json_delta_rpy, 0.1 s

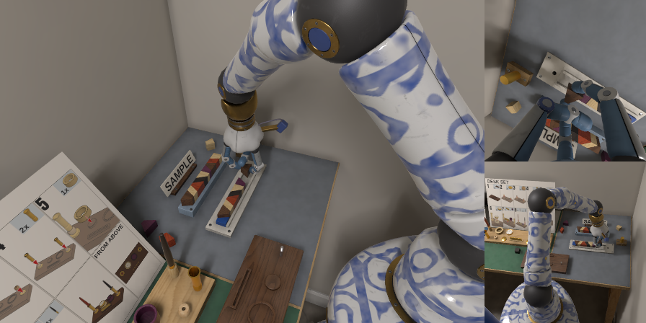R 398 -325 64, -5 -18 -98, 29 94 -18, 31, tips 0 28 102, 18 10 147, -18 10 146. Base. Camera 348 259 606, 8 -73 -67, -100 -9 -2

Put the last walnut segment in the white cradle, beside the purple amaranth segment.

{"arm": {"position": {"x": 0.1, "y": -0.1, "z": -1.4}, "grip": 0.11}}
